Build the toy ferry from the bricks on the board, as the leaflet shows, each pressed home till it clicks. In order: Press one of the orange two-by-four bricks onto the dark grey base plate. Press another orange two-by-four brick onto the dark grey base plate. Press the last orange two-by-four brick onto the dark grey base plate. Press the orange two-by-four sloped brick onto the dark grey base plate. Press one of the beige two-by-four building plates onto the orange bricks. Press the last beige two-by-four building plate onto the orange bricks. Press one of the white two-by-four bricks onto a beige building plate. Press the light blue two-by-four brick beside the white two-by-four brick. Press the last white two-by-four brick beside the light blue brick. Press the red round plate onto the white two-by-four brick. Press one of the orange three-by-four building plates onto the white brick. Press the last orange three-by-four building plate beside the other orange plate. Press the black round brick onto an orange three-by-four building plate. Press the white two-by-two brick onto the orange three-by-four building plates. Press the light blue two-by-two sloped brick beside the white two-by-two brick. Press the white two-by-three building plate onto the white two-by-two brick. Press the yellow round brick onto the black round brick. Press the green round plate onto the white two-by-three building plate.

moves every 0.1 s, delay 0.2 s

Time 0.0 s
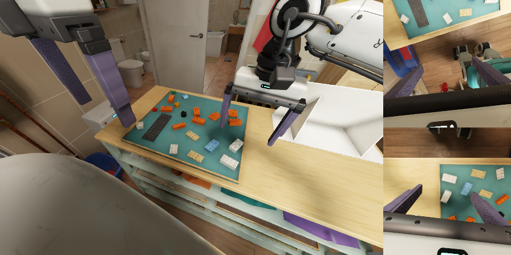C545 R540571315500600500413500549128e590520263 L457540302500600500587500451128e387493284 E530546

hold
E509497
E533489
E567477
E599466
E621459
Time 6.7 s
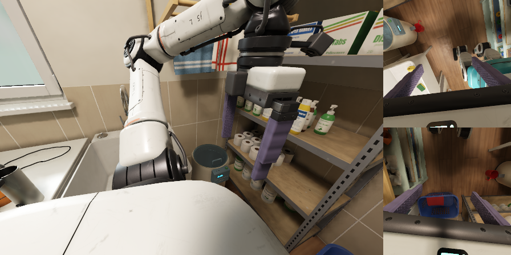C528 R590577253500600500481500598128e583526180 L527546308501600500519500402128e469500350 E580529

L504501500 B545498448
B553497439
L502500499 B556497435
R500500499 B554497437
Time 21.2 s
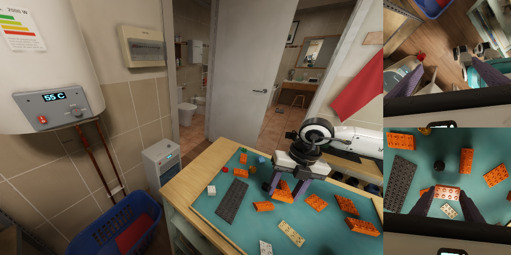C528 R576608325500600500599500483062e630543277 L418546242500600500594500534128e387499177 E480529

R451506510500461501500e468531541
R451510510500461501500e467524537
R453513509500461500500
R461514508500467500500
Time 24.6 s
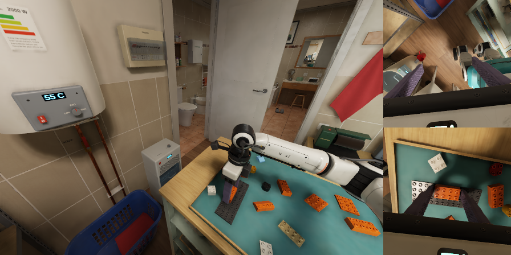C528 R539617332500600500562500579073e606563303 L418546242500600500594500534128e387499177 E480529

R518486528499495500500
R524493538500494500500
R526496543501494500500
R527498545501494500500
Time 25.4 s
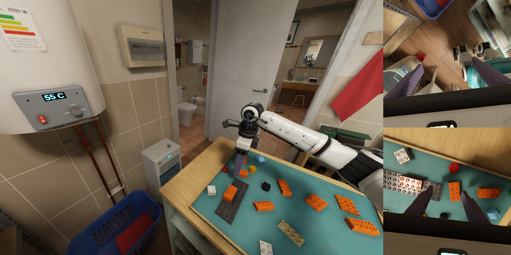C528 R556608361500600499550501586073e603558306 L418546242500600500594500534128e387499177 E480529

R526510543501494499500
R522511537502495499500
R517511528502496499500
R509507515
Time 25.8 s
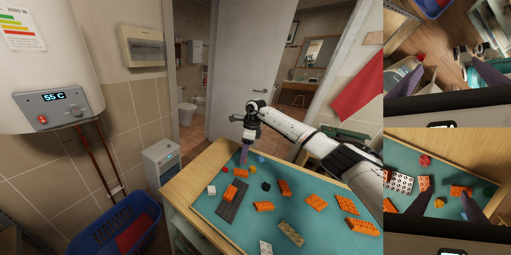C528 R567612379499600498542502591073e595556312 L418546242500600500594500534128e387499177 E480529

R502503505501499499500
R500500501
hold
R500501500
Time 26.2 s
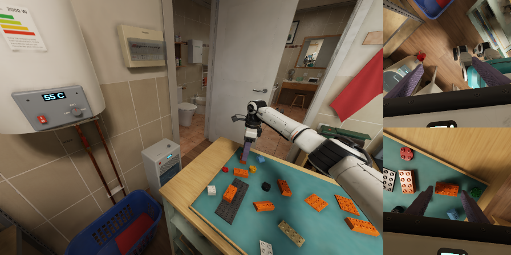C528 R571614385500600499539501592073e592555314 L418546242500600500594500534128e387499177 E480529

R500506500500501500500
R499510499
R499513499501501500500
R500513499
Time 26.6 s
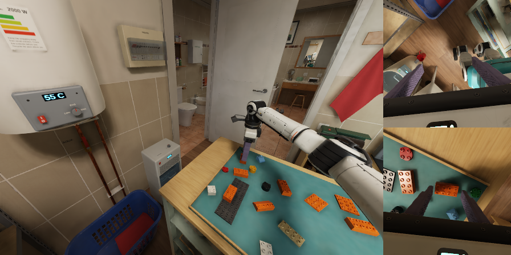C528 R571615385500600499540500592073e592556314 L418546242500600500594500534128e387499177 E480529

R500508500
hold
hold
hold
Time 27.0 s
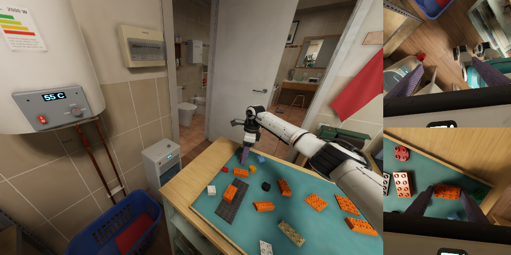C528 R570620385500600500540500592073e593558313 L418546242500600500594500534128e387499177 E480529

R500500500500500500476
hold
hold
hold
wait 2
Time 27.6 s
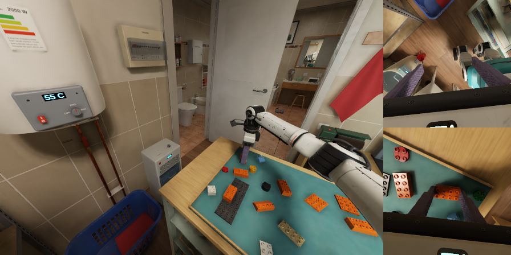C528 R570620385500600500540500592063e593558313 L418546242500600500594500534128e387499177 E480529

R500499500
R500493500
R499485497
R494480485500502500500
R487479471499504500500
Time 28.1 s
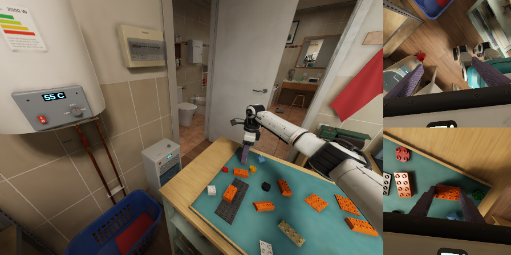C528 R570616384500600500540499592062e593557313 L418546242500600500594500534128e387499177 E480529

R483483460499505501500
R480487454499506501500
R478491451499506501500
R477494450498506500500
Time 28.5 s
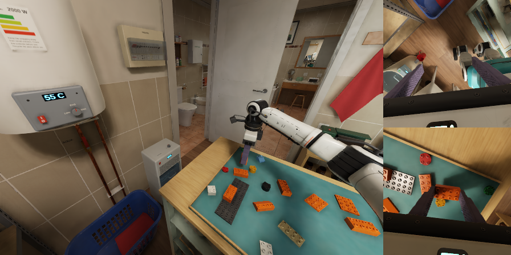C528 R563609368500600501547499588062e604557306 L418546242500600500594500534128e387499177 E480529

R477497450498507500500
R478500450498507501500
R478502450499506501500
R478505451499506501500
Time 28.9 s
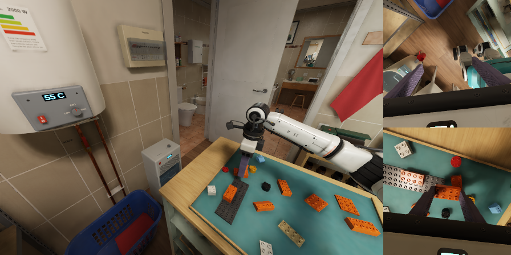C528 R554607347500600501555499583062e611557301 L418546242500600500594500534128e387499177 E480529

R481508458498505500500
R486509469498504500500
R492506483
hold
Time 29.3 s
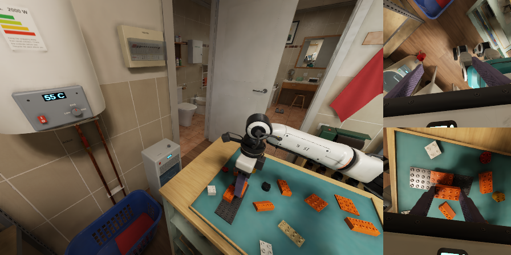C528 R546610329501600500561499579062e613559299 L418546242500600500594500534128e387499177 E480529

hold
hold
R499504500
R499509499
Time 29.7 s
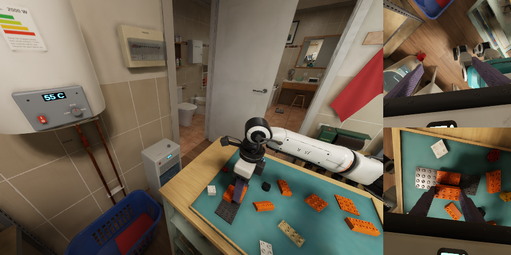C528 R545610327500600500562500579062e613559298 L418546242500600500594500534128e387499177 E480529

R499514500
R500515500
R500511500
R500505500
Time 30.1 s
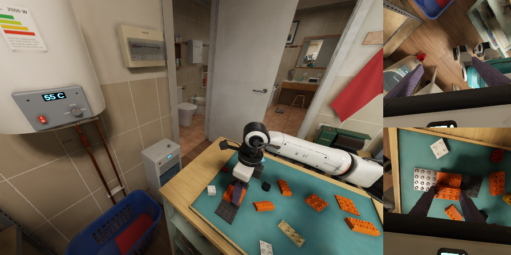C528 R545616327500600499562500579062e613560298 L418546242500600500594500534128e387499177 E480529

R500504500
R500506500
R500509500
R500512500
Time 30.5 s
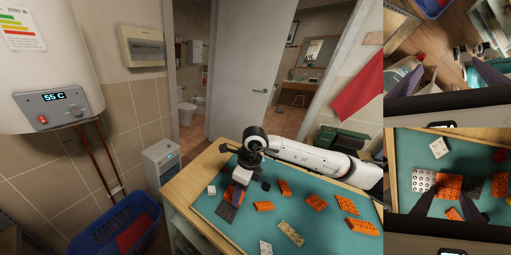C528 R545617328500600500562500579062e613561298 L418546242500600500594500534128e387499177 E480529

R500514500
hold
R500506500
R500501500
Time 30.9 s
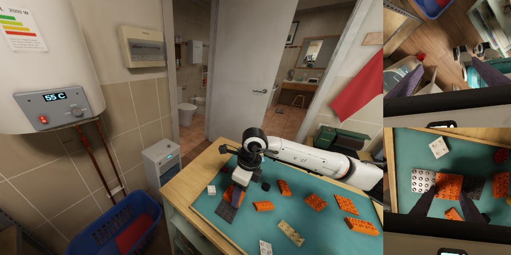C528 R545618328500600500562500579062e613561298 L418546242500600500594500534128e387499177 E480529

R500500500
hold
hold
hold
R500500500500500500511
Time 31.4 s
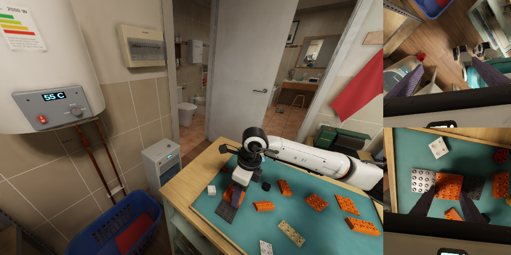C528 R545618327500600500562500579062e613561297 L418546242500600500594500534128e387499177 E480529

hold
hold
hold
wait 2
R500497500
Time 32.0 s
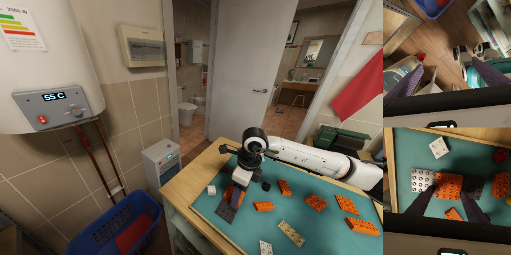C528 R545618327500600500562500579073e613561297 L418546242500600500594500534128e387499177 E480529

R500486500
R501476502500503500500
R506477514500516500500
R511484528500530500500
R516493538500539500500
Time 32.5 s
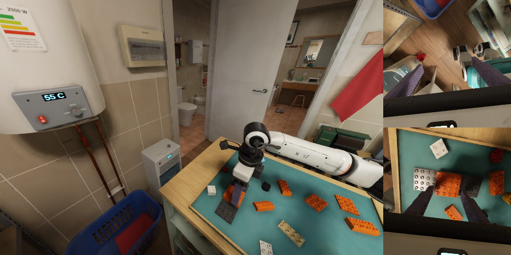C528 R545611329500600500566500576073e612559299 L418546242500600500594500534128e387499177 E480529

R519499543500543500500
R519504544500545500500
R518509543500544500500
R515513536501538500500
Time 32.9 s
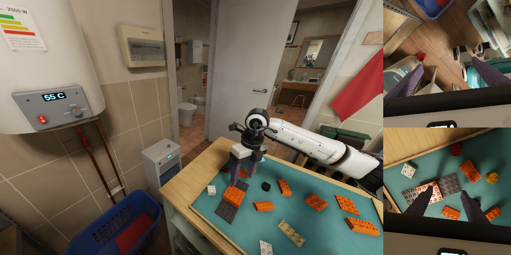C528 R553608345500600499597500525073e609559301 L418546242500600500594500534128e387499177 E480529

R511514526502529499500
R506509514501516499500
hold
hold
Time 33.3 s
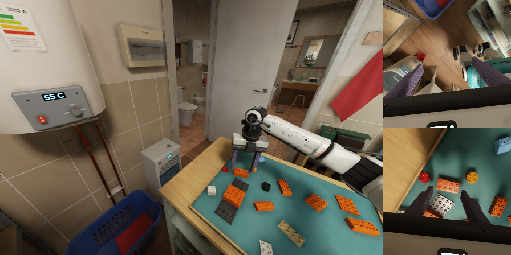C528 R558613359500600499596500474073e606561304 L418546242500600500594500534128e387499177 E480529

hold
R501501500
hold
hold
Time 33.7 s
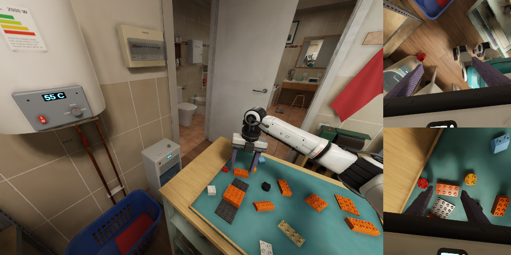C528 R558614360500600500596500472073e606561304 L418546242500600500594500534128e387499177 E480529

R500501499
hold
hold
hold
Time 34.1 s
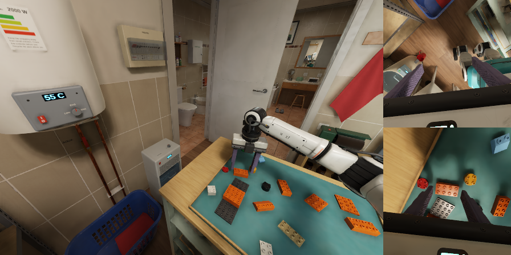C528 R558614359500600500596500473073e606561303 L418546242500600500594500534128e387499177 E480529

R500505500
R500510500
R500513500
R500513501
R500508500
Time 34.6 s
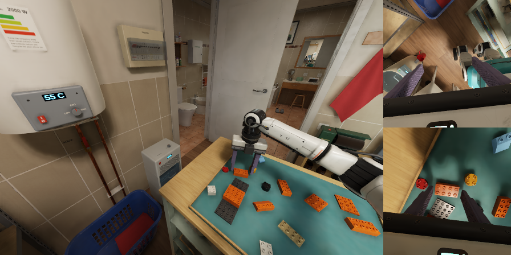C528 R558617359500600500596500473073e606562303 L418546242500600500594500534128e387499177 E480529

R500503500
hold
hold
hold
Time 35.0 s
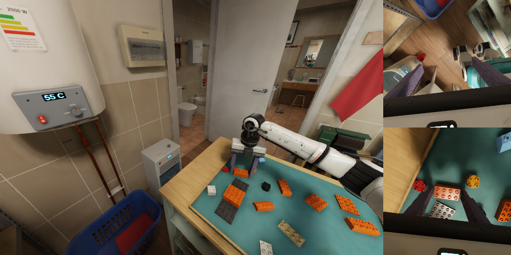C528 R558620360500600500596500473073e606563303 L418546242500600500594500534128e387499177 E480529

hold
R499499500
hold
R499499500
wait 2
R500500500500500500476
hold
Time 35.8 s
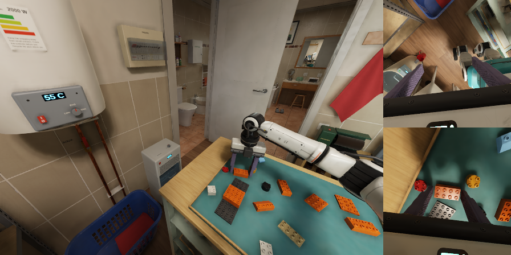C528 R558620360500600500596500473073e606563303 L418546242500600500594500534128e387499177 E480529

hold
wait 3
R500499500
R500492500
R499485498500502500500
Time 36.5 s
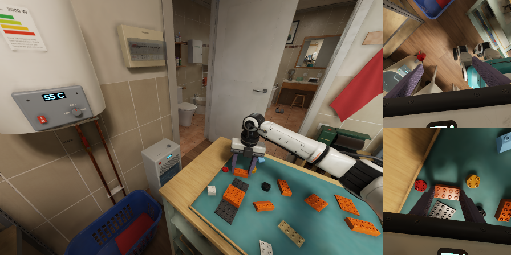C528 R558620360500600500596500473062e606563303 L418546242500600500594500534128e387499177 E480529

R495479489500508500500
R490478478500514500500
R486482468500518500500
R483490462499519500500
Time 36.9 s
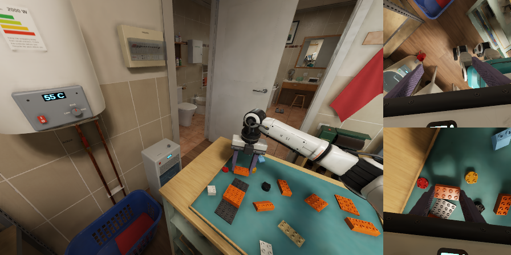C528 R557612356500600500594500465062e608561302 L418546242500600500594500534128e387499177 E480529

R485499466499517500500
R488506474499513500500
R494506486499507500500
hold
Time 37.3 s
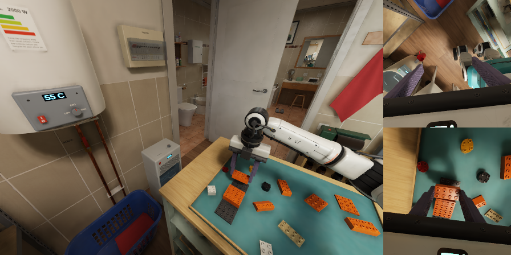C528 R550609342500600501581500441062e610561300 L418546242500600500594500534128e387499177 E480529

hold
hold
R499504500
R499509500
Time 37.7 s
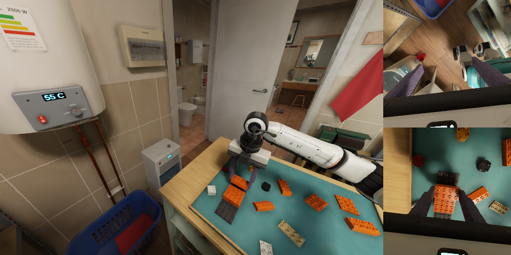C528 R549610339500600500579500438062e610562300 L418546242500600500594500534128e387499177 E480529

R499513500
R500515499
R500511499
R500505500
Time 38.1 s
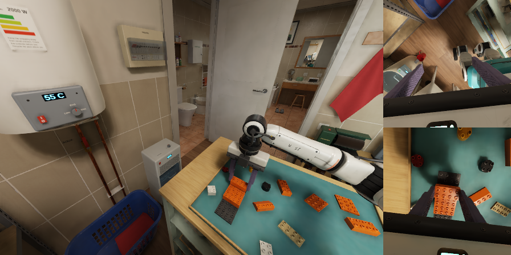C528 R549615339500600500579500438062e611563299 L418546242500600500594500534128e387499177 E480529

R500505500
R500507500
R500509500
R500513500
